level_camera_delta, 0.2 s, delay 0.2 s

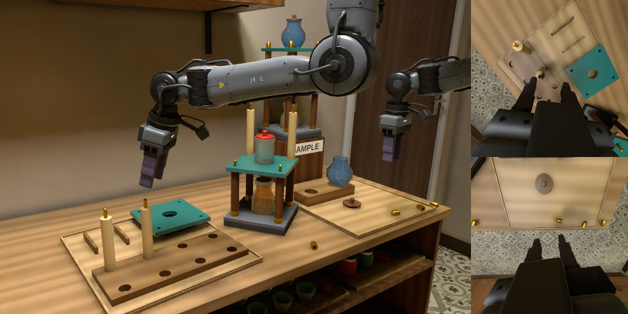R 455 291 1061, 0 100 0, 74 0 68, 36. L -188 277 818, -26 97 5, 17 0 99, 50. Base. Camera 1292, 0 27 96, 100 -1 0

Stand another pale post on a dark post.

R500500500 L486517481500494500500 B500500500
